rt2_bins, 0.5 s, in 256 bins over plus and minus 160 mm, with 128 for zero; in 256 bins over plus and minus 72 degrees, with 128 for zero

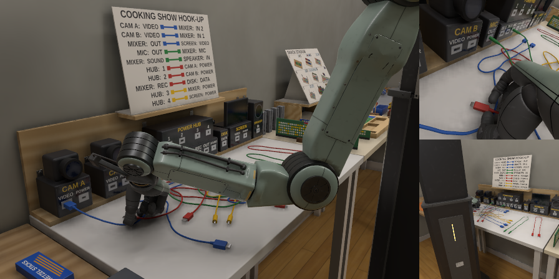R 526 -288 -1, 25 -16 -96, -62 -78 -3, 8, tips 23 37 129, 24 76 131, 8 53 90, -13 48 80. Base. Camera 624 500 426, -33 -90 -27, -94 35 -1

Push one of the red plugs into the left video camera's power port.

0 127 128 128 128 128 129 253 128 131 128 128 121 129 128 128 128 128 128 128 128 128 128
